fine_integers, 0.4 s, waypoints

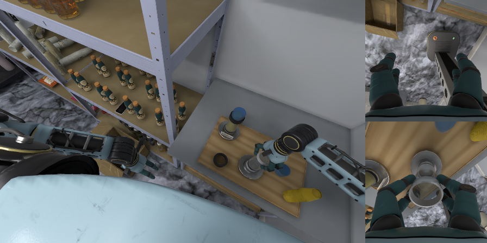R 393 -251 156, 0 0 -100, -85 -52 0, 39, tips 19 -27 130, 19 28 130, -19 29 131, -19 -29 131. L 199 239 133, 0 0 -100, 0 -100 0, 112, tips 19 66 131, 19 -66 131, -19 -66 131, -19 66 131. Base. Camera 116 21 779, 48 16 -86, 31 -95 0
39324,-25089,15626,27416,-15322,6,3863,1910,-2719,13010,1857,2763,13046,-1857,2947,13053,-1857,-2916,13060,19892,23898,13313,31403,8,-35,11170,1856,6611,13103,1857,-6615,13101,-1857,-6614,13101,-1857,6614,13101,0,0,0

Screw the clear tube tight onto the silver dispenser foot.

39343,-25122,14941,27412,-15326,16,2396,1861,-893,12462,1857,-176,11980,-1857,-174,11906,-1857,160,11900,19881,23873,13320,31400,8,-46,11170,1856,6612,13103,1857,-6616,13100,-1857,-6616,13100,-1857,6616,13100,-6,-10,1
